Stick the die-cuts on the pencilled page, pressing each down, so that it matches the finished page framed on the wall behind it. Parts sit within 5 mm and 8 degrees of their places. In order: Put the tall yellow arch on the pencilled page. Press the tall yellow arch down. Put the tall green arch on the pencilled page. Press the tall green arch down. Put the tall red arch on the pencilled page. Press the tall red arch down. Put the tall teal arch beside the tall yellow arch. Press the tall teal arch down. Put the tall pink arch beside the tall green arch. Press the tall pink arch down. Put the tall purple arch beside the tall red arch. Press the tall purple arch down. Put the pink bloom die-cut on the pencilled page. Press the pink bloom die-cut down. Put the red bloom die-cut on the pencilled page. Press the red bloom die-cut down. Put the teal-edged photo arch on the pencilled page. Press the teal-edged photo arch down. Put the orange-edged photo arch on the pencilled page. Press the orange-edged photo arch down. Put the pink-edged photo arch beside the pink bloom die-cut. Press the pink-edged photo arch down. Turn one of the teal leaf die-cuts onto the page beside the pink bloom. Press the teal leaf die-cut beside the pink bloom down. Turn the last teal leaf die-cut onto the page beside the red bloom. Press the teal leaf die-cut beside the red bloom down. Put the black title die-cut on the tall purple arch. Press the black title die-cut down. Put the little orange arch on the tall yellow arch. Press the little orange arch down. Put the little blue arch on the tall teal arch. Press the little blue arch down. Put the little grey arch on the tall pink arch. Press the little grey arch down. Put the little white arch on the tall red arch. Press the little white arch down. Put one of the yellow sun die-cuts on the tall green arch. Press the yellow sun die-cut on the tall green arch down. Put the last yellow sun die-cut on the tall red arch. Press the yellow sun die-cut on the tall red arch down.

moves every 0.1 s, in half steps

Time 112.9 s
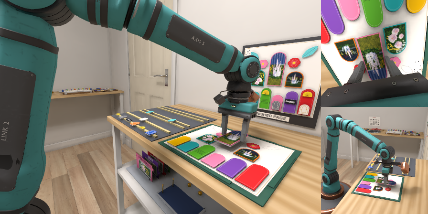C514 R564565375500600500439500579057

R496526498
R497524499
hold
R497506499500500500510
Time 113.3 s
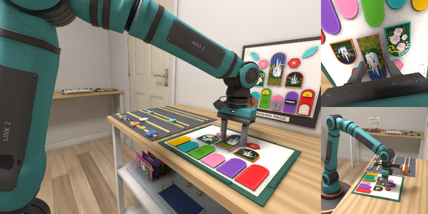C514 R564568375500600500438500579057

R497498499500500500505
hold
hold
hold
R499488498
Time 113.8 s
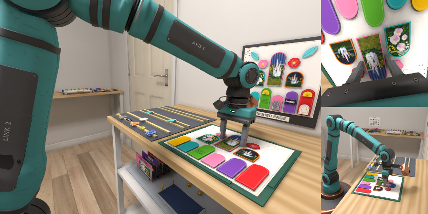C514 R564569375500600500438500579062

R499482498
R500480500
R500486500500500500470
R503492501
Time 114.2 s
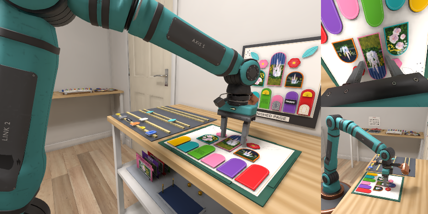C514 R564566375500600500438500579061

R503498501
R503502501
R500506500
R497510499
